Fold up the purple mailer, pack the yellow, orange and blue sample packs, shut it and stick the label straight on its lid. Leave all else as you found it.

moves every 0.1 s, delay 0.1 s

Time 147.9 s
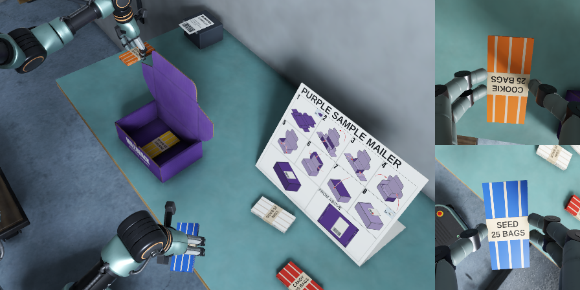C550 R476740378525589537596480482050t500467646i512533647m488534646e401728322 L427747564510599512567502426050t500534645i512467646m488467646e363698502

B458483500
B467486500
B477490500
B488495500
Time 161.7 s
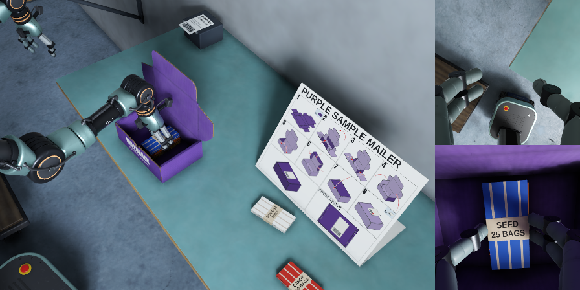C550 R453772491515598512566499425050t500467646i512533647m488534646e392712423 L348750571509598517591499458063t500541645i512461646m488461646e294714502

R499498499t500501500i500498500 L499495499t500488500i500512500m500512500
R499491499t500499500i500501500m500501500 Lt500488500
R499481499t500498500i500502500m500503500 Lt500488500i500512500m500512500
R499466499t500497500i500503500m500504500 Lt500495500i500504500m500504500
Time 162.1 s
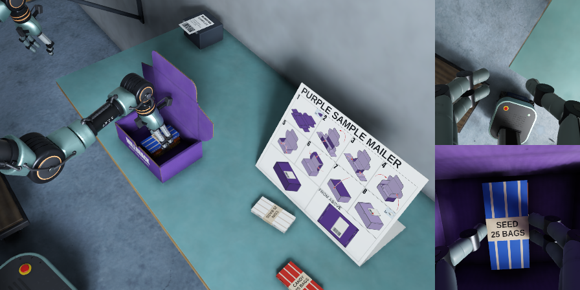C550 R453770491515598512566500425052t500466646i512534647m488535646e391712423 L348749571509598517591499458042t500530646i512471646m488471646e294714502

R497456499501498500500t500496500i500504500m500505500 Lt500496499i500503500m500502500
R487462497505489501500t500495500i500505500m500503500 Lt500497500i500502500m500502500
R477475495508480501500t500496500 Lt500495500i500504500m500504500
R472486493510476500500 Li500504500
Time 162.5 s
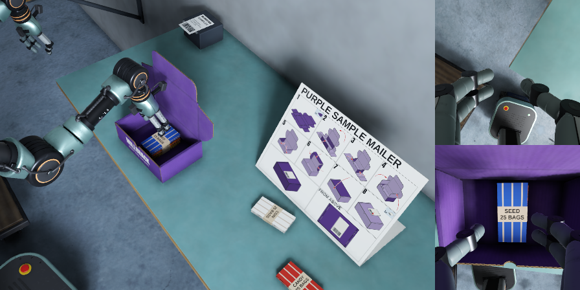C550 R449754490512597519574504433061t500461646i512538647m488539646e391713421 L348749571509598517591499458032t500525645i512475646m488475646e294714502

R471493494511475500500 Li500504500m500504500
R470496494511474501500 Lt500498499i500501500m500501500
R470497495511474501500 Lt500499500i500501500m500502500
R471498495511474501500 L500499500t500498500i500501500m500501500
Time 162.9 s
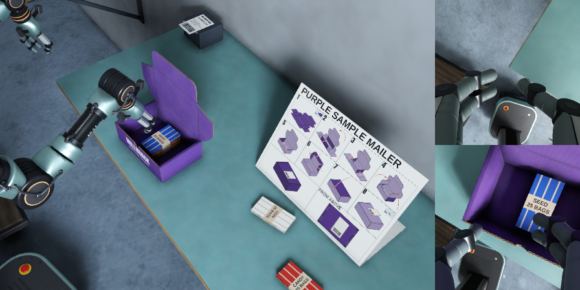C550 R436751488501593537594512467063t500460646i512539647m488539646e386720410 L348749571509598517591499458025t500521645i512479646m488479646e294714502

R472498495510475501500 Lt500495499i500503499m500503499
R472498495510474500500 Lt500499500i500501500m500501500
R471498495511475500500 Lt500502501m500500501
R471498495511475501500 Li500499501
